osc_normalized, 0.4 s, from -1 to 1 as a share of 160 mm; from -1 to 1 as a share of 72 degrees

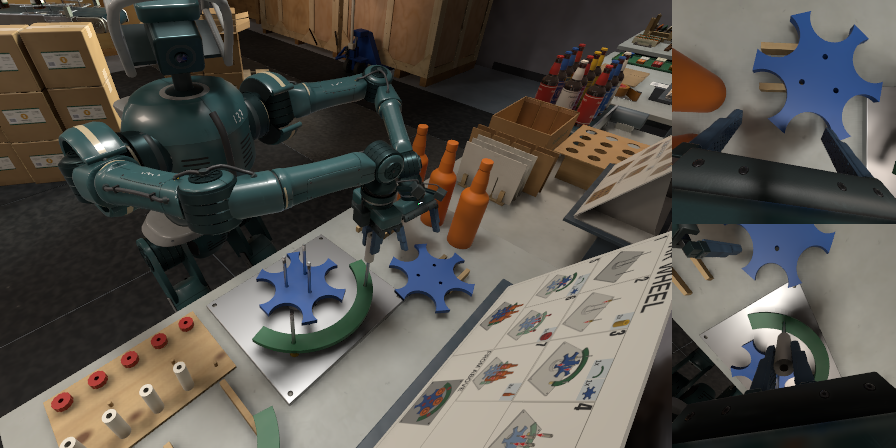R 473 113 185, 0 0 -100, 94 -34 0, 20. L 490 341 63, 41 -4 -91, -26 -96 -7, 110. Base. Camera 765 -373 724, -48 59 -65, 76 65 3

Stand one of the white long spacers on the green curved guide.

[-0.002, -0.002, -0.347, 0.000, 0.000, 0.000, 1.00, 0.000, 0.000, 0.000, 0.000, 0.000, 0.000, -1.00, 0.000, 0.000, 0.000]
